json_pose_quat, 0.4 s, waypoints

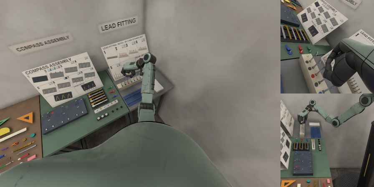R 645 269 905, -2 23 -97, 7 97 23, 0, tips 21 50 127, 26 62 129, 8 54 76, -13 51 67. Base. Head 14 56. Camera 97 16 1532, 54 14 -83, 25 -97 0
{"arm": {"position": [0.645, 0.269, 0.905], "rotation": [0.013, -0.033, -0.992, -0.117], "gripper": 0.000, "thumb": [0.021, 0.050, 0.127], "index": [0.026, 0.062, 0.129], "middle": [0.008, 0.054, 0.076], "ring": [-0.013, 0.051, 0.067]}, "base": [0.000, 0.000, 0.000], "head": [0.250, 0.980]}

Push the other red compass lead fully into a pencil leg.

{"arm": {"position": [0.640, 0.276, 0.901], "rotation": [0.015, -0.033, -0.993, -0.115], "thumb": [0.026, 0.071, 0.115], "index": [0.030, 0.043, 0.116]}, "head": [0.247, 0.980]}
